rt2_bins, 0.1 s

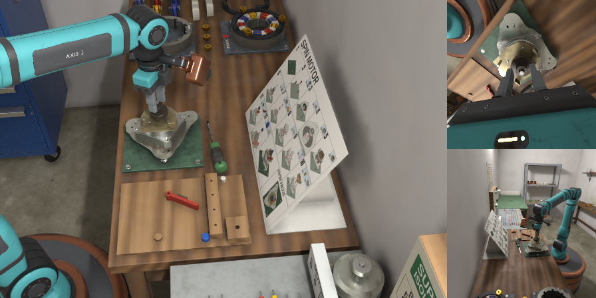R 516 117 943, 0 0 -100, 77 64 0, 34. Camera 233 -841 1801, 30 62 -73, 89 -46 -1

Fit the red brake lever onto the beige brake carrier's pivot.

0 125 120 140 128 128 128 177
